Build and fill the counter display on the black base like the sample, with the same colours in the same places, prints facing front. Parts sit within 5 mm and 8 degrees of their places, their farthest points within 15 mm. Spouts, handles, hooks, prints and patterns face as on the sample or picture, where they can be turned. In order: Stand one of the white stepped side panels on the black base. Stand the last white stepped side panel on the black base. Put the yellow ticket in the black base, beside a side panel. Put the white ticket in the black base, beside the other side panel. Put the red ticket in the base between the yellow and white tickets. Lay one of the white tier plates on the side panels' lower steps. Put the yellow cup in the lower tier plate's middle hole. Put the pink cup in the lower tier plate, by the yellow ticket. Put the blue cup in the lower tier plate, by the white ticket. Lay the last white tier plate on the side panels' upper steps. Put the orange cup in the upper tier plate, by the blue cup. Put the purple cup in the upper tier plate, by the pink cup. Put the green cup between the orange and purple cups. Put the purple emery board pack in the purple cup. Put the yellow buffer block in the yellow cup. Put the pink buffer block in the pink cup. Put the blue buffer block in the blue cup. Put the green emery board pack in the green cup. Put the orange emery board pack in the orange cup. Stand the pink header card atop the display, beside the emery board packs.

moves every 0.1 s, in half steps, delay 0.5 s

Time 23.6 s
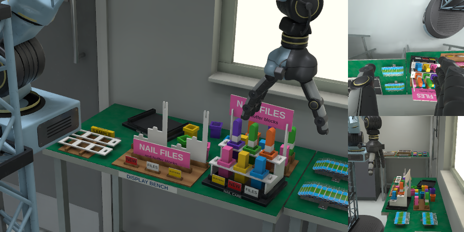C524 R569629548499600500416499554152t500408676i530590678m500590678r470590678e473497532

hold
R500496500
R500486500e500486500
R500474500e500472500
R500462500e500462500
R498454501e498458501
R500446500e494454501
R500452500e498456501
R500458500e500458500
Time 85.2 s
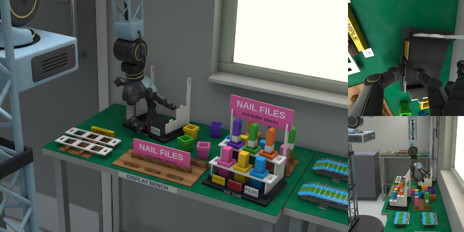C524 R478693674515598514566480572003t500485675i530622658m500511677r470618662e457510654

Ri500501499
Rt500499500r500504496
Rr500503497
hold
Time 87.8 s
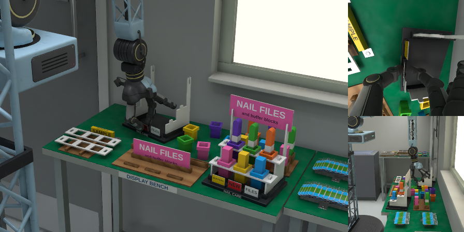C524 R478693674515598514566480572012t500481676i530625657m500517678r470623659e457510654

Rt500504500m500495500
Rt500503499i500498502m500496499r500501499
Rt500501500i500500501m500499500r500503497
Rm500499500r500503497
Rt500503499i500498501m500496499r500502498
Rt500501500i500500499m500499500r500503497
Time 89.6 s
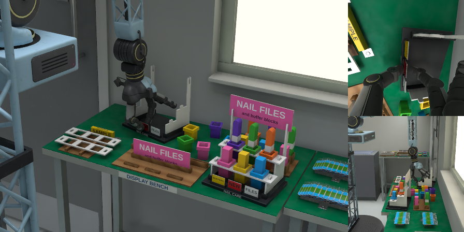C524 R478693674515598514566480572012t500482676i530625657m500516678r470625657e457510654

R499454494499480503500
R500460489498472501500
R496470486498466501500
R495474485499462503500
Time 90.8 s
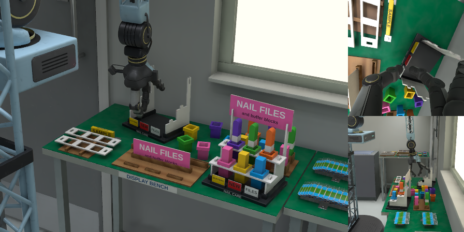C524 R476677668505599516525483595014t500480676i530625657m500518678r470625657e466494640

R486488478498464501500
R482490480496464502500
R480490480496464502500
R480492480498462501500
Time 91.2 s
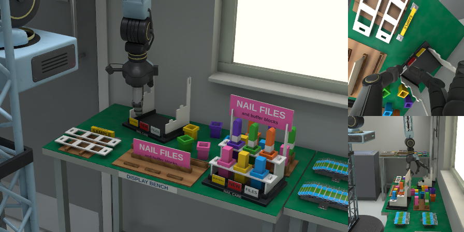C524 R474673663500599516496484599014t500480676i530625657m500518678r470625657e469490634

R478494481498462501500
R477496482497464499500
R475496483497464499500
R474498486497464499500
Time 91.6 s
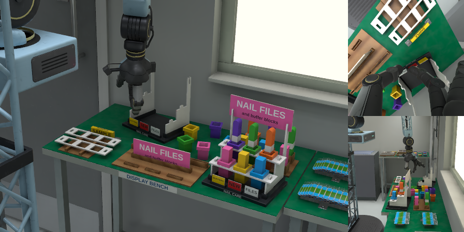C524 R470671659495599513470486594014t500480676i530625657m500518678r470625657e472488629

R474500486499464498500
R474500486500462500500
R472500486497462499500
R474502486497464499500
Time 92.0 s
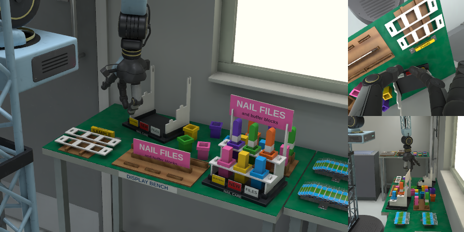C524 R464669654492599510441487580014t500480676i530625657m500518678r470625657e472486628

R471504489497464499500
R473504488499464498500
R474504486499462498500
R472506486499462498500
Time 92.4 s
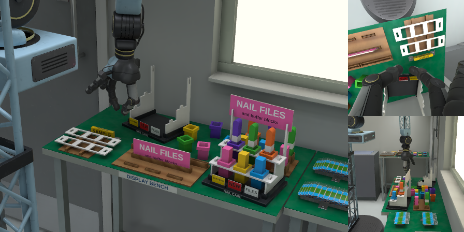C524 R459669652491599507423488563014t500480676i530625657m500518678r470625657e470486630

R473506488499464498500
R473508488499464498500
R473508488499464498500
R473510488499462498500
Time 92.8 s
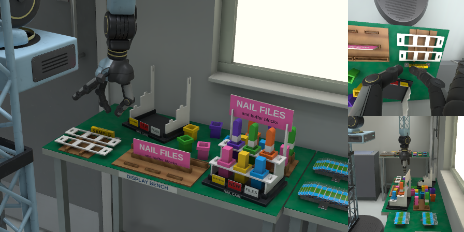C524 R453670649490599504409490539014t500480676i530625657m500518678r470625657e465486634

R474510490499462498500
R474512490499464498500
R475512489501464497500
R475512489500464496500
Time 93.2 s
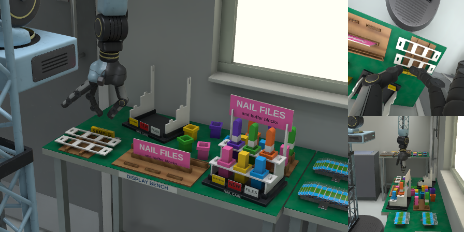C524 R447672646491600501401491512014t500480676i530625657m500518678r470625657e456487640

R473512488500462496500
R475516487501462497500
R476516491501464497500
R476518491501464497500
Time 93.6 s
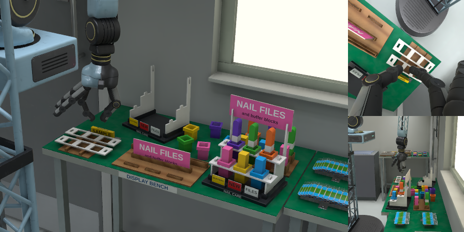C524 R442674644492600499402492484014t500480676i530625657m500518678r470625657e442489649

R478518490501462497500
R478520490501462497500
R481520491501464497500
R483524492501464497500
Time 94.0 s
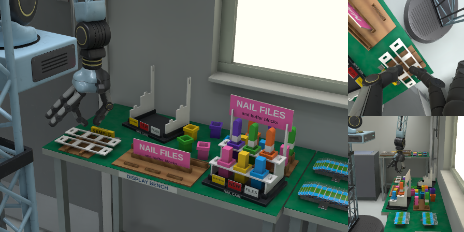C524 R437678642495600497410494457014t500480676i530625657m500518678r470625657e422495658

R484524494501462497500
R487526495502464499500
R491528495502466499500
R496524495502474499500
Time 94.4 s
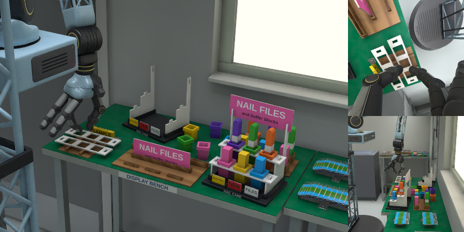C524 R432682640497600497425496434014t500480676i530625657m500518678r470625657e404503664

R497516499502482499500
hold
hold
R502500499500500500500
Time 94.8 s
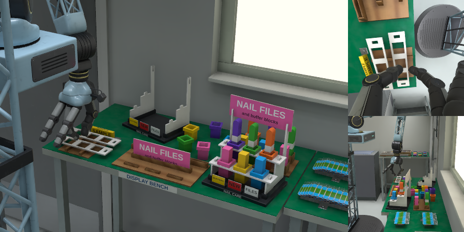C524 R429687639498600497446497416014t500480676i530625657m500518678r470625657e390513668

hold
R500502500
R500508500
R499516498
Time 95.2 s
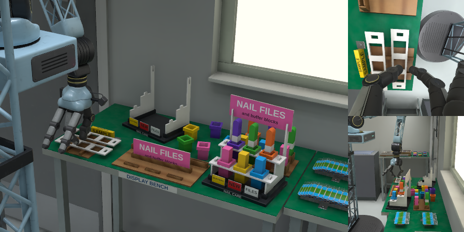C524 R429690638499600498453497412014t500480676i530625657m500518678r470625657e385517668

R497526499
R497530499
R501526497
R502518499
hold
